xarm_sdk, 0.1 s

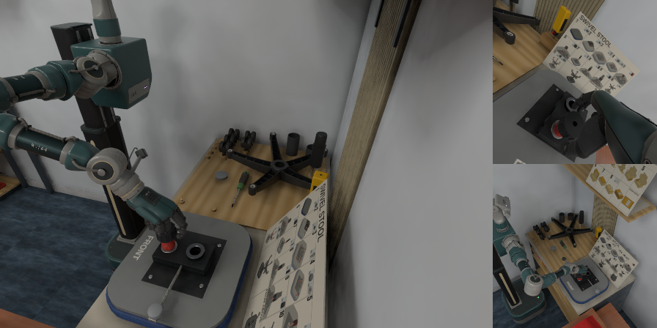R 424 -423 878, -1 0 -100, 100 4 -1, 67, tips 15 6 124, 24 87 126, 6 88 126, -10 39 64, -22 40 59. Base. Camera 741 -842 1429, -20 80 -57, 97 25 2
arm.set_servo_cartesian([424.5, -422.8, 878.3, -179.5, 0.1, 92.0])
arm.set_gripper_position(590)
arm.move_thumb(15.1, 6.0, 124.4)
arm.move_index(23.6, 87.5, 125.6)
arm.move_middle(6.3, 87.9, 125.7)
arm.move_ring(-10.1, 39.2, 64.4)
arm.move_little(-21.9, 39.7, 59.1)
base.move(0.0, 0.0, 0.0)

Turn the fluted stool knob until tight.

arm.set_servo_cartesian([424.9, -424.0, 878.5, -179.8, 0.4, 105.1])
arm.set_gripper_position(588)
arm.move_thumb(14.9, 6.2, 124.4)
arm.move_index(23.3, 87.7, 125.6)
arm.move_middle(6.8, 88.2, 125.6)
arm.move_ring(-10.1, 40.1, 65.2)
arm.move_little(-20.9, 38.7, 59.9)
base.move(-0.1, -0.2, 0.0)
